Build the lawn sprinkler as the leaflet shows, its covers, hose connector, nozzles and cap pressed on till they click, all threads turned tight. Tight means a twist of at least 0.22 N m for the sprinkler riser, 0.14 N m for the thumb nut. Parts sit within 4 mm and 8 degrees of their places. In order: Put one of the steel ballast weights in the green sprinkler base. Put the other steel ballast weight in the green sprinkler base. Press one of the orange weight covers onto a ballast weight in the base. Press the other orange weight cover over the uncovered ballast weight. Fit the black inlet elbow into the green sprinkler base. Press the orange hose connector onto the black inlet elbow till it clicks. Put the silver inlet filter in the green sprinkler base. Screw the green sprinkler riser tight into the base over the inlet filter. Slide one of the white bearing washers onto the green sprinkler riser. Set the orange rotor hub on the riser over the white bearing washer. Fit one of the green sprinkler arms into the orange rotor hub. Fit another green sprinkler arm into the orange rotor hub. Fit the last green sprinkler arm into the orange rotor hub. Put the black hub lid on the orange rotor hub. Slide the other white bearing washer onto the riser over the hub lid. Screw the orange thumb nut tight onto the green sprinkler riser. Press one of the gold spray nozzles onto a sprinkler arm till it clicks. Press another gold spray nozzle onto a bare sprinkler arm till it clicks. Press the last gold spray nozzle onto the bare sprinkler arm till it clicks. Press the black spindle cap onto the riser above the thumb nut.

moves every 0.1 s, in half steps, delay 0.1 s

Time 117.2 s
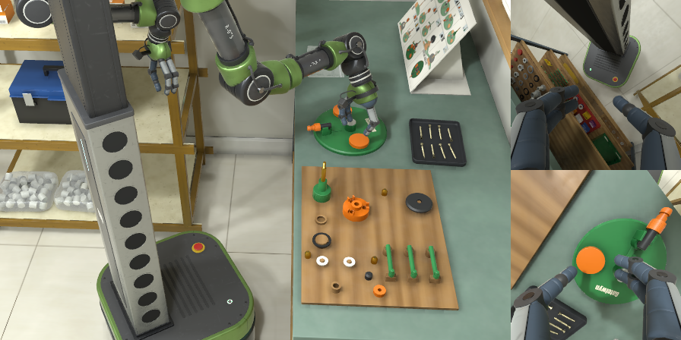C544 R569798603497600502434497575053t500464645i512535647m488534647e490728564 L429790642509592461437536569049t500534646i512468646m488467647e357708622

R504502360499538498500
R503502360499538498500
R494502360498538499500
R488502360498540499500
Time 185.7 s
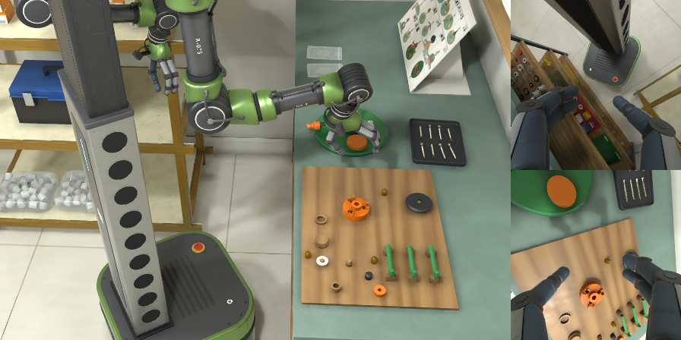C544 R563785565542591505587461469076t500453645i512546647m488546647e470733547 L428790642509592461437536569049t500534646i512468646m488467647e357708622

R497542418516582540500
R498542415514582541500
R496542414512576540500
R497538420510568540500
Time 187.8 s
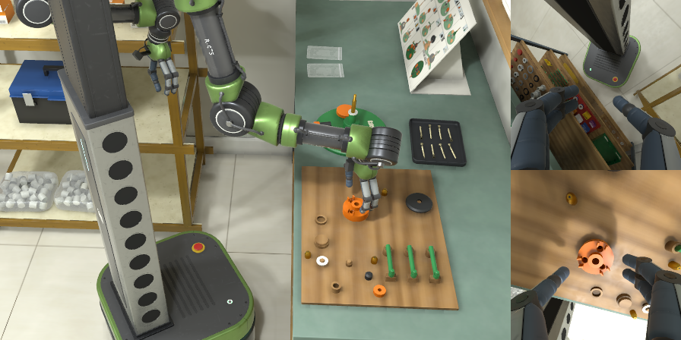C544 R561799539500600500537500407076t500453645i512546647m488546647e485731542 L429790642509592461437536569049t500534646i512468646m488467647e357708622

hold
R498510501
R497522503
R499538504
R499544502
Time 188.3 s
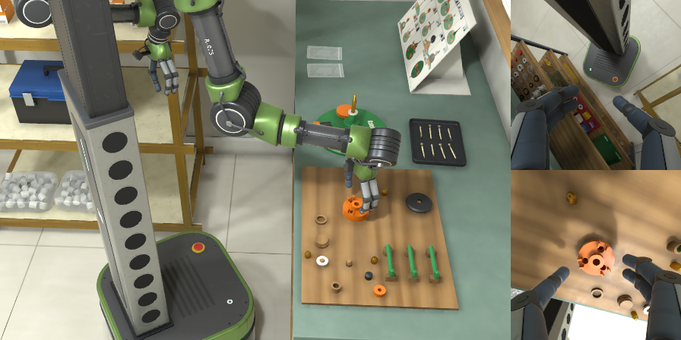C544 R561801539500600500537500407076t500453645i512546647m488546647e485731542 L428790642509592461437536569049t500534646i512468646m488467647e357708622

R500546500
R498540499
R500532500
R498524499
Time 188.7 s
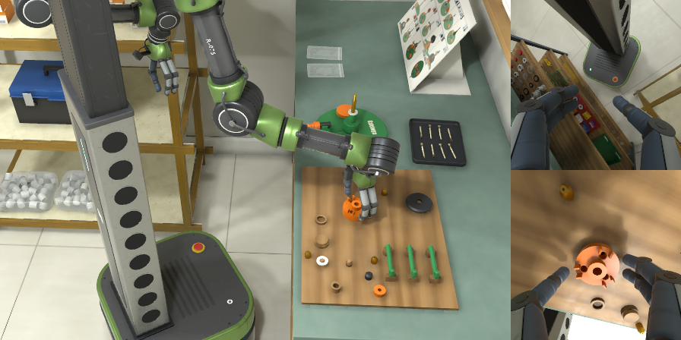C544 R561808539499600500537500407076t500453645i512546647m488546647e487731542 L429790642509592461437536569049t500534646i512468646m488467647e357708622

hold
hold
hold
Rt500505500i500496500m500496500
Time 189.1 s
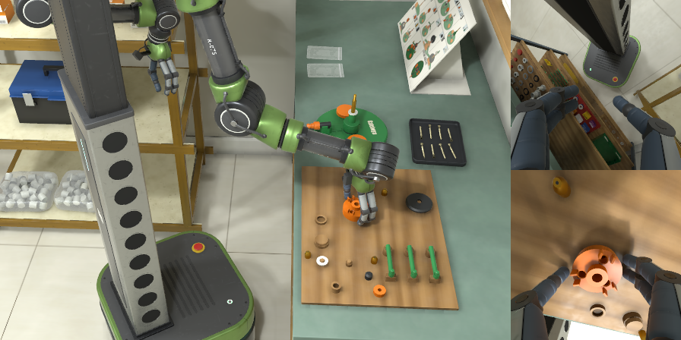C544 R561811539500600500537500407076t500453645i512546647m488546647e488730542 L429790642509592461437536569049t500534646i512468646m488467647e357708622

Ri500495500m500495500
Rt500505500i500495500m500495500
Rt500505500i500495500m500495500
Rt500505500i500495500m500495500
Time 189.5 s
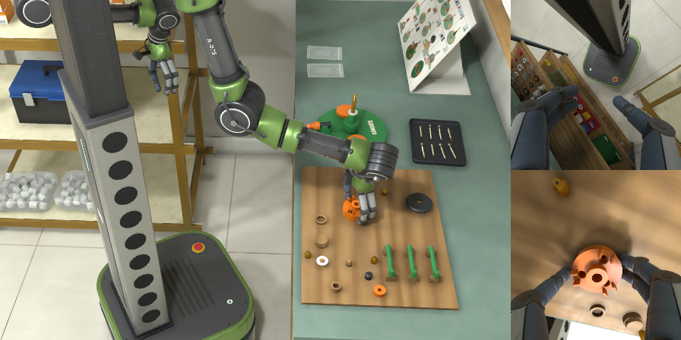C544 R561811539500600500537500407067t500458645i512541647m488542647e488730542 L429790642509592461437536569049t500534646i512468646m488467647e357708622

Rt500505500i500495500m500495500
Rt500501500i500499500m500499500
Rt500506499i500496499m500496499
Rt500512498i500491499m500491499
Rt500517497i500488498m500488498
hold
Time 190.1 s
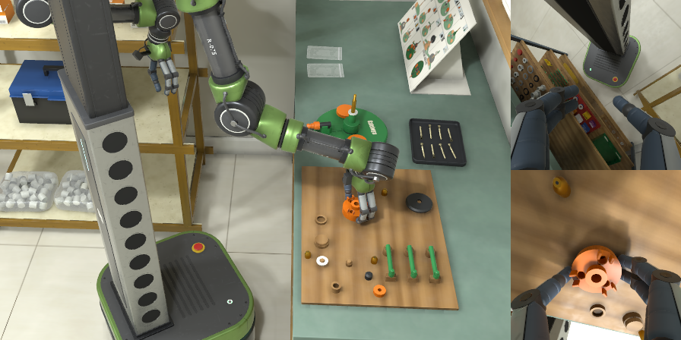C544 R561811539500600500537500407061t500461645i512539646m488539646e488730542 L429790642509592461437536569049t500534646i512468646m488467647e357708622

Rt500516497i500486498m500486498
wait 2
R499488502
R499474502
R499450502
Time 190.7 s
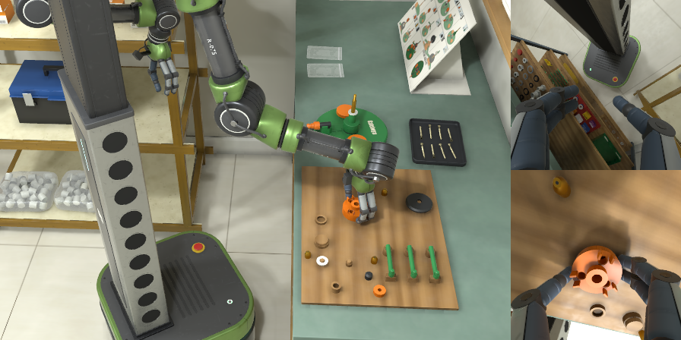C544 R561811539500600500537500407059t500462645i512538646m488539646e488730542 L429790642509592461437536569049t500534646i512468646m488467647e357708622

R497428503501502498500
R499398512499508496500
R499378527498512491500
R502374554500518494500
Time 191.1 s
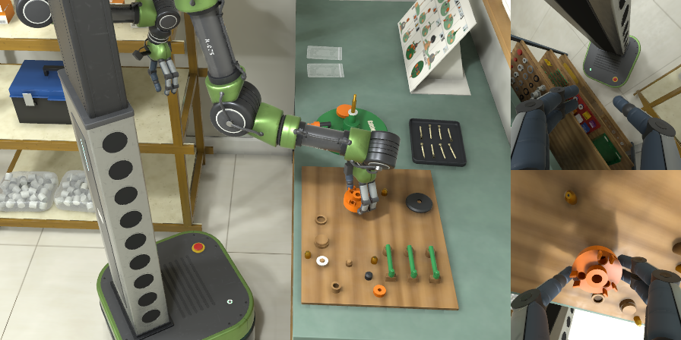C544 R562801540501600500536500407059t500462645i512538646m488539646e484731543 L429790642509592461437536569049t500534646i512468646m488467647e357708622

R503386582501520498500
R506410609501524504500
R509434629502526507500
R510456639502530507500
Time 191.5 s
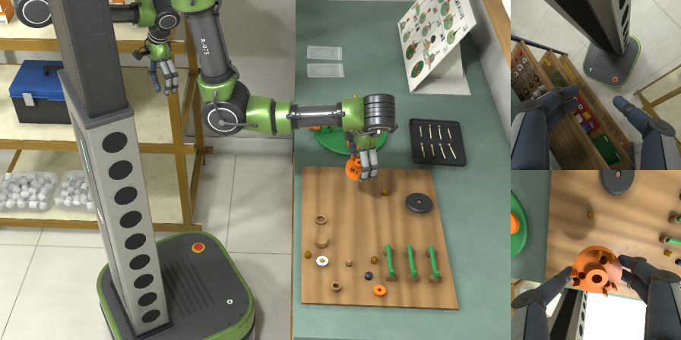C544 R562782551503600499525498403059t500462645i512538646m488539646e480732545 L428790642509592461437536569049t500534646i512468646m488467647e357708622

R510468646503534503500
R510474648502536501500
R508476647502538499500
R508476647502538499500
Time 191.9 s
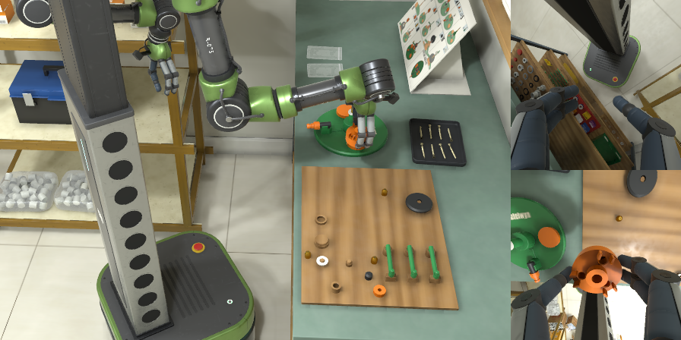C544 R564775574500600499507499400059t500462645i512538646m488539646e480732548 L429790642509592461437536569049t500534646i512468646m488467647e357708622

R510476648502538499500
R510476648502536499500
R510478646500536500500
R509486635501534498500
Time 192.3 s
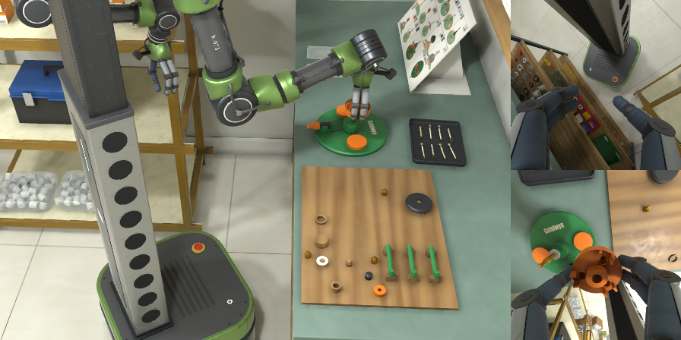C544 R566771598500600499486499401059t500462645i512538646m488539646e483731553 L428790642509592461437536569049t500534646i512468646m488467647e357708622

R507498620502528499500
R504518586502520499500
R502530554
R500528523
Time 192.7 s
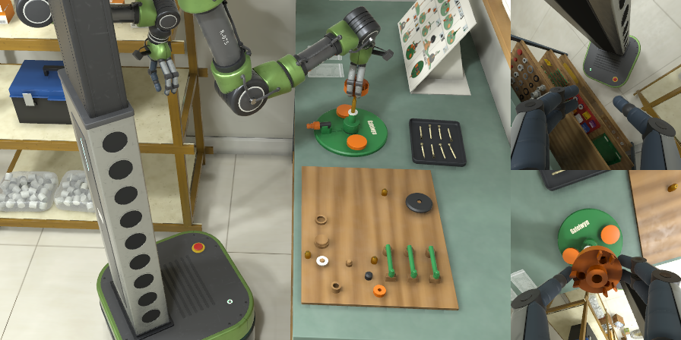C544 R567771619500600500470500405059t500462645i512538646m488539646e488729559 L429790642509592461437536569049t500534646i512468646m488467647e357708622

R500516508
hold
hold
hold
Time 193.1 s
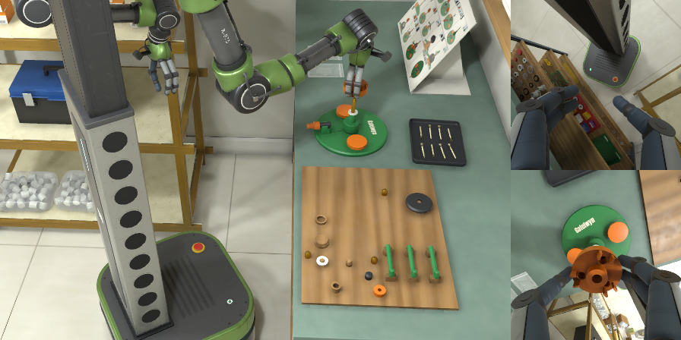C544 R567775622500600500468500405059t500462645i512538646m488539646e489729560 L429790642509592461437536569049t500534646i512468646m488467647e357708622

hold
hold
R499498498
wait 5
R501506498499502502500
R502514499499504502500
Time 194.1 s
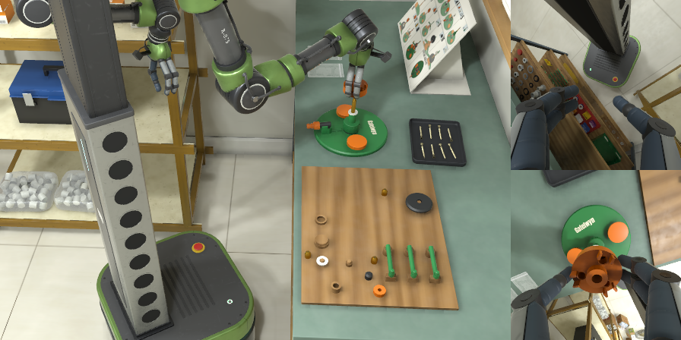C544 R567775622500600500468500405059t500462645i512538646m488539646e489729560 L429790642509592461437536569049t500534646i512468646m488467647e357708622

R502528499
R501536498
R499538498
R499536498
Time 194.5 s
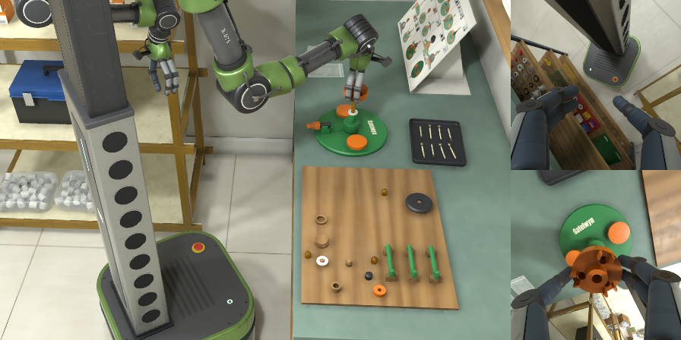C544 R568779622499600500466499406059t500462645i512538646m488539646e489729560 L429790642509592461437536569049t500534646i512468646m488467647e357708622

R498528499
R498522499
R498530499
R498540499
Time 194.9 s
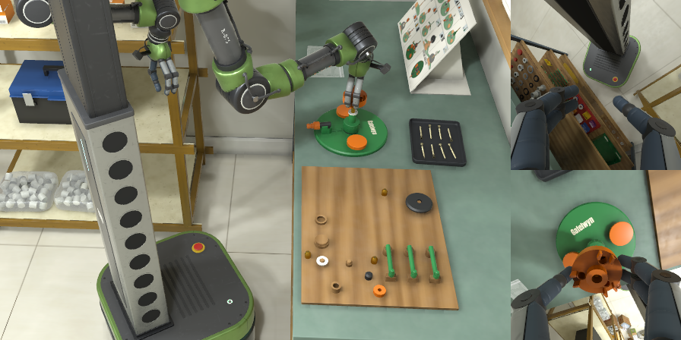C544 R568784622499600500466499406059t500462645i512538646m488539646e489729560 L429790642509592461437536569049t500534646i512468646m488467647e357708622

R499544498
R501540498
R501530498
R500522500
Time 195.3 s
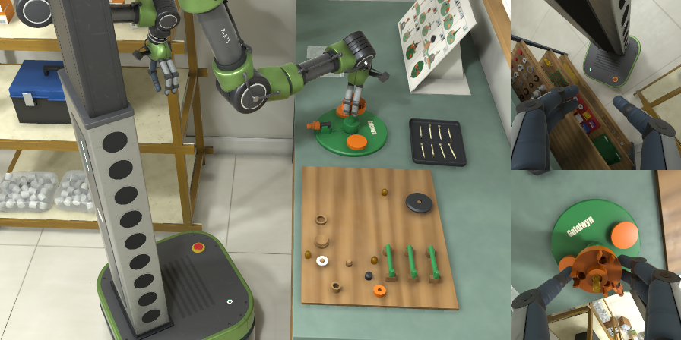C544 R568791622499600500466499406059t500462645i512538646m488539646e489729560 L429790642509592461437536569049t500534646i512468646m488467647e357708622

R498512499
hold
hold
hold
Rt500508499i500493499m500493499
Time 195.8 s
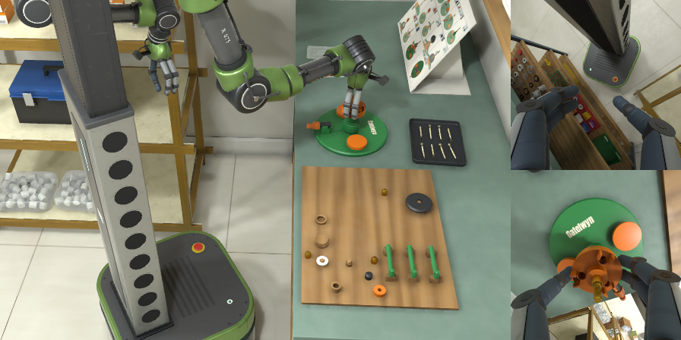C544 R568793622499600500466500406060t500462645i512539646m488539646e489729560 L429790642509592461437536569049t500534646i512468646m488467647e357708622

Rt500501500i500499500m500499500
Rt500499500i500502500m500502500
Rt500498500i500503500m500503500
Rt500497500i500504500m500504500
Rt500496500
Rm500501500
hold
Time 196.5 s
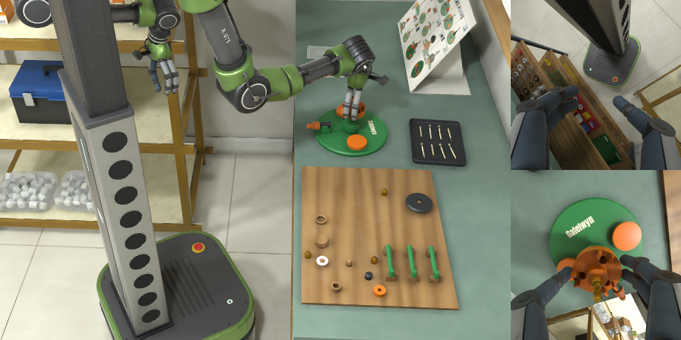C544 R568793622499600500466499406068t500458645i512543646m488543646e489729560 L429790642509592461437536569049t500534646i512468646m488467647e357708622

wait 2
R499488498t500499501
R499474498
R499452496500502500500
R502434486500504500500
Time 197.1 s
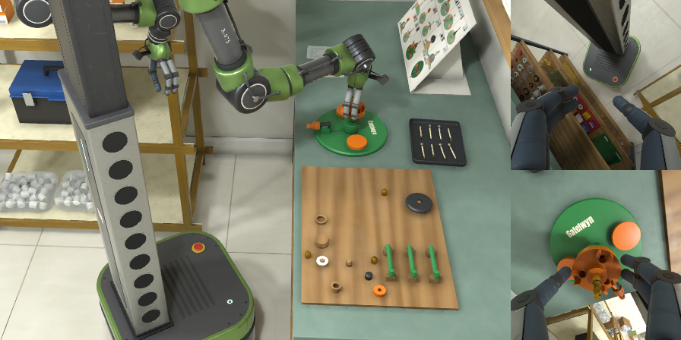C544 R568792622499600500466499406071t500456645i512543646m488543646e489729560 L429790642509592461437536569049t500534646i512468646m488467647e357708622

R510432455500512500500
R520442418500522500500t500504500i500496500m500496500
R528470387500532500500t500512500i500488500m500488500
R532494372500538500500i500488500m500488500
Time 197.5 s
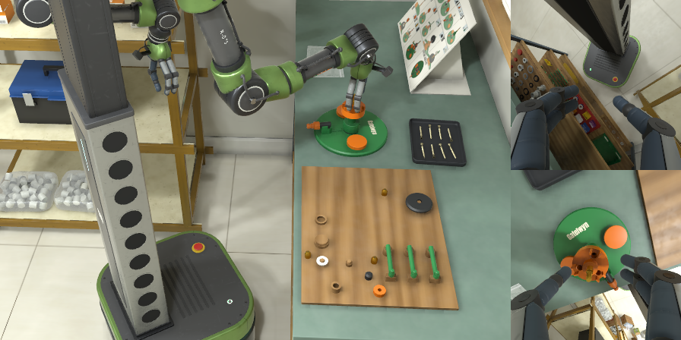C544 R569782617500600500461500408069t500456646i512543646m488542646e488730558 L429790642509592461437536569049t500534646i512468646m488467647e357708622

R534510364500540500500t500512500i500488500m500488500
R535518362498540499500t500512500i500488500m500488500
R535520362498540499500t500513500i500488500m500488500
R533520364498538499500t500503499i500498500m500498500
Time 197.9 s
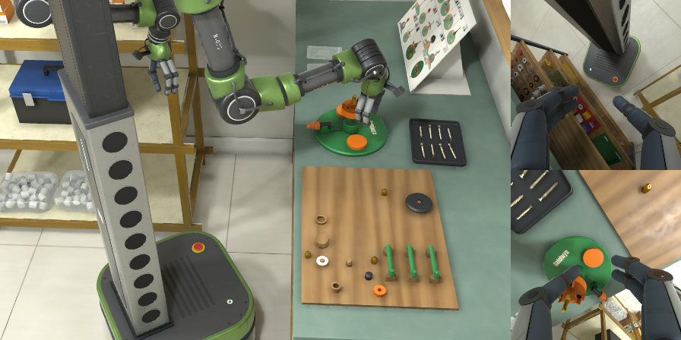C544 R575782595499600501442500419040t500471646i512528647m488528646e484731552 L429790642509592461437536569049t500534646i512468646m488467647e357708622

R531520363498538499500t500508498i500494499m500494499
R527520362498540499500t500502500i500499500m500499500
R521520361498540499500t500507499i500494499m500495499
R515520361498540499500t500500501i500498501m500498501
